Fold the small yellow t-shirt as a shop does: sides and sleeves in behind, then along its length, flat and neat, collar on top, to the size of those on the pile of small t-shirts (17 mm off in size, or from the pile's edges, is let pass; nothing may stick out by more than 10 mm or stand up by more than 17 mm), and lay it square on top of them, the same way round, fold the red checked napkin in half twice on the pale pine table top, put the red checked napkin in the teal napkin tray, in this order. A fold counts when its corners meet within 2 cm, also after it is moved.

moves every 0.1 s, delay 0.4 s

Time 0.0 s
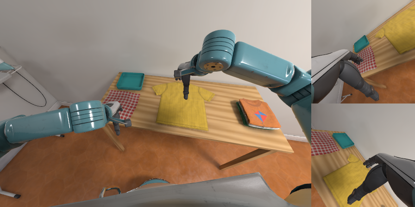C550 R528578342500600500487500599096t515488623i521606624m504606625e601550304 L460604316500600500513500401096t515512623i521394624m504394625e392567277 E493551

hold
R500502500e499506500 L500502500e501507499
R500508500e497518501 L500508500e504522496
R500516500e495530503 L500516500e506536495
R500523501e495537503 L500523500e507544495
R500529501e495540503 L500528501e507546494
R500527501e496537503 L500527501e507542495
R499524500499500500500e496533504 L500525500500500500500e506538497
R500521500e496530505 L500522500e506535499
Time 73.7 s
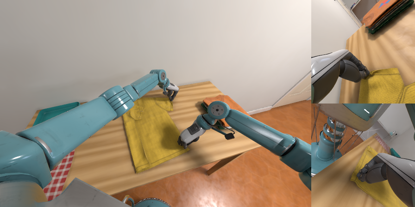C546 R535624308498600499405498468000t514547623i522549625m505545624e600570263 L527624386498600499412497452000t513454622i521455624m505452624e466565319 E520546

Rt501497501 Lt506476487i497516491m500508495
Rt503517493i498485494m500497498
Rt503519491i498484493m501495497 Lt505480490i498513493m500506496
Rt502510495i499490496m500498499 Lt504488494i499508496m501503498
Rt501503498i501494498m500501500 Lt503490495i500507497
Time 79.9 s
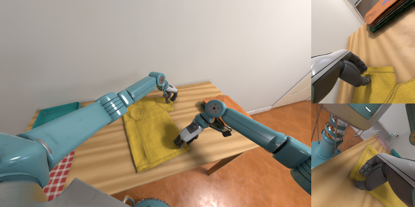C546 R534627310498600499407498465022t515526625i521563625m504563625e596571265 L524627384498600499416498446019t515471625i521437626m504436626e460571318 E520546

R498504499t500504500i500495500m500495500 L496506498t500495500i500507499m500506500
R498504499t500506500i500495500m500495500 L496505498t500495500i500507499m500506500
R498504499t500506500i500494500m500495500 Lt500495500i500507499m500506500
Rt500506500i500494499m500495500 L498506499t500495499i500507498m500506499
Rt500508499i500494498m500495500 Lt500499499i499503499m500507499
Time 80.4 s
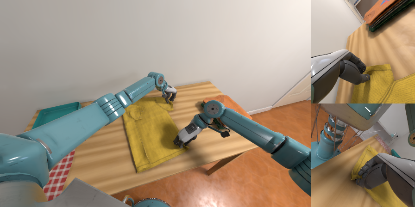C546 R533627310497600499407497464009t515533625i521556626m504556625e596571266 L523627383498600499416498446005t515464625i521445626m504443626e457573318 E520546

Rt500509499m500495500 Lt501484495i498512496m500506497
Rt501511498m501497499 Lt503469487i497520491m501509494
Rt503525491i498487495m501493496 Lt505458478i497528485m501512491
Rt505538481i497478489m501488493 Lm501512492
Rt506542477i497474486m501486492
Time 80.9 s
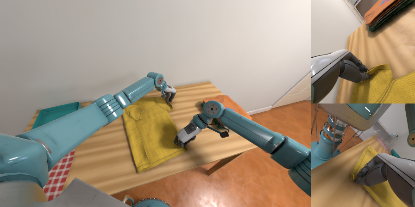C546 R532626310497600499407497465000t515536626i521549625m504550626e596571266 L523627383498600499416498446000t515464625i522449626m504450626e457573318 E520546

Ri498474486m500486492 Lt505460478
hold
hold
hold
hold
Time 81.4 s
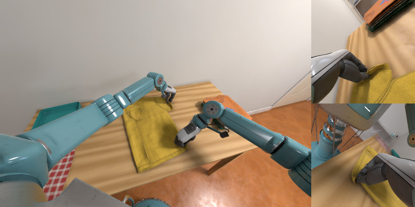C546 R532627310497600499407497464000t514539625i521549625m506550626e596572266 L523627383498600498416497446000t515462625i521448626m506450625e457573318 E520546

R500501500500500498500 L497500499500501499500
R499498499500500497500 L494495498
R497495499501500497500 L492490497501502498500
R497493499501500497500m501485492 L493486496
R497493499501500497500 L491487496501502498500
R496495499501500496500t507540478 L490488496501502498500
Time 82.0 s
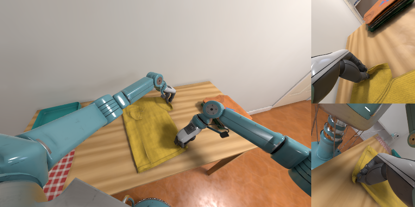C546 R532626309499600499407499464000t514540625i521547625m505550626e596571265 L521626382498600498416498446000t515462625i521448626m506450625e454574317 E520546

R496496498501500496500i496476486 L489488495501502498500
R496496498502500497500 L488488495501502498500
R496497499502500497500 L488488496501503497500
R496497499501500496500 L488488496501503497500
R496496499501500496500 L488489495501503498500
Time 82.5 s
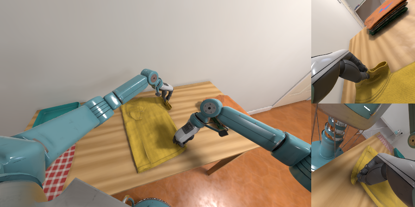C546 R530623308505600501407505464000t513541625i521547624m502549626e595569267 L517619380502600501414502449000t515462625i521448626m506450625e445576317 E520546

R496496498501500497500 L488489495501502498500
R496496498501500497500 L489488496501502497500
R496496499501500497500 L489488496501502497500
R496496499502500496500 L488488495501503498500
R496496498502500496500 L488488495501503498500
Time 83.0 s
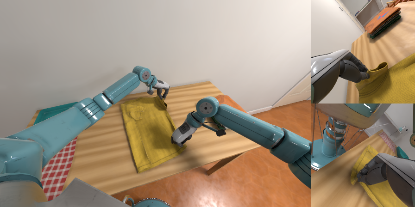C546 R528621308512599504407512464000t513541625i522546624m502549626e594567269 L510613378506600503412507454000t515462625i521448626m506450625e436577316 E520546

R497497498501500496500 L489488495501503498500
R496497498501500497500t507539478 L488488496501502497500
R495497498502500496500 L487490496501502497500
R494497498503500494500 L487492495501502497500
R494498498503500493500 L487493495502502497500
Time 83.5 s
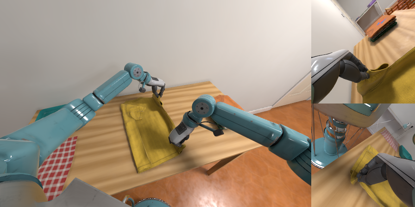C546 R527619307518598506408519465000t513541625i522547624m502549626e593564271 L505606376511599505410512458000t515462625i521448626m506450625e428577315 E520546

R493498498502500493500 L487495495501503497500
R493499497502500494500 L487497496501503497500
R494501497503500493500 L487501495501502497500
R494502497503500493500 L487503495501502496500
R493502498503500494500 L487504495501503496500
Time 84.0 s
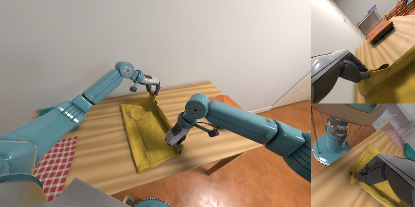C546 R524617306528595510411530466000t513541624i522547624m502549626e589562274 L498602373517598507409518462000t515462625i521448626m506450625e420577313 E520546

R493503498502500494500 L487508495501503496500
R495503498502500494500 L487512495501502496500
R495504498502500494500 L487514495502502496500
R495504498503499494500 L487514495502502496500
R495504498503499494500 L487514495501503496500
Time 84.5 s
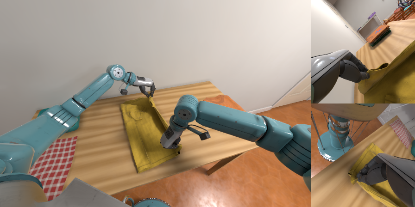C546 R521618305539591515415542467000t513542624i522547624m502549626e584560277 L491603371524597508409525467000t515461625i521448626m506450625e413579308 E520546

R495504498502499494500 L487514495501503495500
R495504498502500494500 L486513495502502495500
R495504498503500494500e487495506 L486514495502502496500
R495505498503500494500 L487514495501502496500
R495505498502499494500 L489514496501502495500
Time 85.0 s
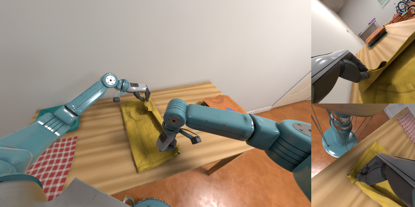C546 R519620304549585519421552468000t513542624i522547624m502549626e578559279 L485610368532594510410533471000t515461625i521448626m506450625e407583301 E520546

R496505498502500494500 L489514496501503495500
R496505498502500494500e488507500 L489514496501503496500
R496506499503500495500e488510499 L489514495501503496500
R495506499502500495500e488510499 L488515495501502496500
R496506498502500494500e487509499 L488515496501502495500
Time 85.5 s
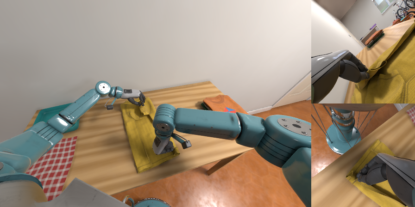C546 R517622303558578522427562470000t513542624i522547624m502549626e572558282 L479617366540591511412542476000t515461625i521448626m506450625e404586295 E520546

R495505498502500495500e488508499 L489513496501502496500
R497503499502500497500e493505499 L493508497501502498500
hold
L500501500500500500500
hold
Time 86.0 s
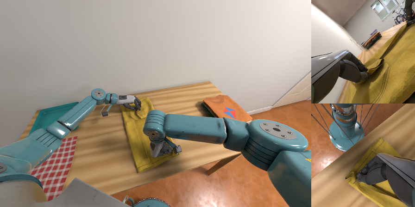C546 R514625303566571526434570473000t513542624i522547624m502549626e565563281 L473625363548587511415549481000t515461625i521448626m506450625e404590291 E520546

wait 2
R499498500 L500499500
R498497500e499504499 L499497500
R498496499e498507498 L498496500
R498496499e498507498 L498495500
R495497498e496504499 L497496499
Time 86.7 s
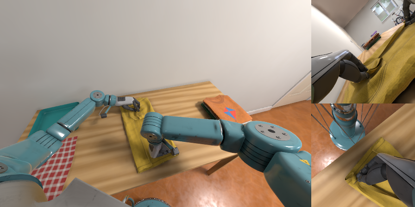C546 R514625303566571526434571474000t513542624i522547624m502549626e565564281 L472625363549587511415550481000t515461625i521448626m506450625e404590290 E520546

R493499497 L496499498
R492499497 L495500498
R492500496 L495500498
R493502497 L495501498
R494504498 L495502498
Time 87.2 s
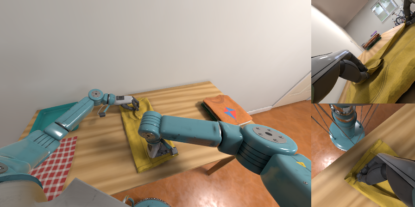C546 R512623302566571526434571473000t513542624i522547624m502549626e563566280 L471623363548587511415550481000t515461625i521448626m506450625e402589290 E520546

R496503499 L497502499
hold
hold
hold
hold
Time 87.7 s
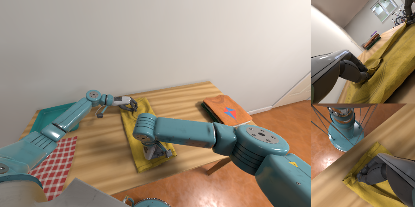C546 R509624300566571526434571473000t513542624i522546624m502549626e560567280 L469623362548587511415550481000t515461625i521448626m506450625e401589289 E520546

hold
R500498500t507535482i496480489m503488493 L500498500t504464481i497526487m499510494
R500495500t504517492i499496497m502498496 L500496500t502481491i499511494m499501497
R500494499t503496499i500510501m501510499 L499494499t500501498i500493500m500489500
R499495499t502487500i500513500m501513500 L499495499t500510500i499489499m501485501
R498496500t503484501i499517500m502513500 L499496499t500512501i499488499m501486502
R498497500i499513500m501508500 L498497500m500493501
R497498499t500496501i499506501m501503500 L497498500t500504500i500497500m500498500
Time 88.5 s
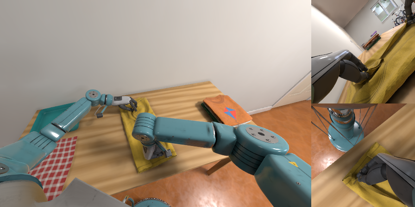C546 R509623300566571526434571474000t513543623i522550625m503554625e560566281 L468622362548587511415550481000t515461624i522446626m504448624e400589289 E520546

R496499499i500500501 L496499499t499500500
R495499499t500502500i500498500m500499500 L495499499t500499500m500501500
R495499498 L495498499
R494498498 L494498498
R494496498 L494497498e493495498
